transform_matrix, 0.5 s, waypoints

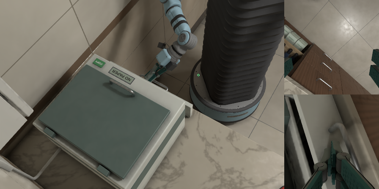R 303 -542 82, 16 -76 -63, -14 62 -77, 0. L 552 212 260, 0 0 -100, 0 100 0, 120. Camera 981 -570 1141, -49 -1 -87, 18 98 -11
right matrix: -0.977 -0.144 0.159 0.303 -0.215 0.616 -0.758 -0.542 0.011 -0.775 -0.632 0.082; gripper: 0.000
left matrix: -1.000 0.001 0.001 0.552 0.001 1.000 0.000 0.212 -0.001 0.000 -1.000 0.260; gripper: 0.120

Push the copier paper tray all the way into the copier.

right matrix: -0.972 -0.145 0.187 0.330 -0.237 0.607 -0.759 -0.568 -0.003 -0.782 -0.624 0.082
left matrix: -1.000 0.001 0.000 0.552 0.001 1.000 0.001 0.212 0.000 0.001 -1.000 0.259
